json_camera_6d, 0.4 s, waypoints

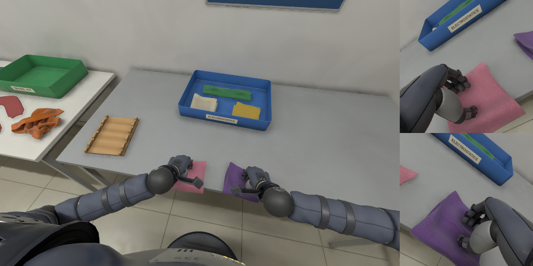R 179 198 638, -11 55 83, 15 -81 56, 26, tips 16 28 123, 21 68 126, 4 70 125, -12 64 122, -28 66 109. L -50 165 662, 13 59 80, -20 80 -56, 40, tips 15 -20 124, 21 -74 126, 4 -74 125, -13 -75 122, -28 -77 109. Base. Head 10 52. Camera 641, 0 -61 -79
{"right": {"position": [0.179, 0.198, 0.638], "rotation": [-0.983, -0.186, -0.010, 0.148, -0.813, 0.564], "gripper": 0.026, "thumb": [0.016, 0.028, 0.123], "index": [0.021, 0.068, 0.126], "middle": [0.004, 0.070, 0.125], "ring": [-0.012, 0.064, 0.122], "little": [-0.028, 0.066, 0.109]}, "left": {"position": [-0.050, 0.165, 0.662], "rotation": [0.972, 0.088, -0.218, -0.199, 0.804, -0.561], "gripper": 0.040, "thumb": [0.015, -0.020, 0.124], "index": [0.021, -0.074, 0.126], "middle": [0.004, -0.074, 0.125], "ring": [-0.013, -0.075, 0.122], "little": [-0.028, -0.077, 0.109]}, "base": [0.000, 0.000, 0.000], "head": [0.175, 0.909]}

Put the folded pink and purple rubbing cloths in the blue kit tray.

{"right": {"position": [0.178, 0.204, 0.637], "rotation": [-0.986, -0.168, -0.023, 0.125, -0.812, 0.570], "gripper": 0.029, "thumb": [0.015, 0.025, 0.124], "index": [0.021, 0.069, 0.125], "middle": [0.004, 0.069, 0.125], "ring": [-0.012, 0.065, 0.122], "little": [-0.028, 0.066, 0.109]}, "left": {"position": [-0.051, 0.168, 0.665], "rotation": [0.972, 0.089, -0.217, -0.199, 0.805, -0.559], "gripper": 0.045, "thumb": [0.014, -0.014, 0.125], "index": [0.021, -0.074, 0.126], "middle": [0.004, -0.074, 0.125], "ring": [-0.013, -0.076, 0.122], "little": [-0.028, -0.078, 0.109]}, "base": [0.000, 0.000, 0.000], "head": [0.177, 0.909]}
